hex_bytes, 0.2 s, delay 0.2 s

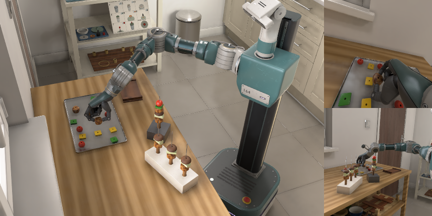R -251 1008 1138, 1 94 -35, -100 -1 -5, 16, tips 17 25 106, 17 68 108, 6 44 66, -10 41 59, -21 41 54. Base. Camera 1820, 1 63 78, 100 -2 0

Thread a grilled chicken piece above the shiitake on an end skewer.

9976647287E4806846E08800800800800800800800800800800800800800800800800800800
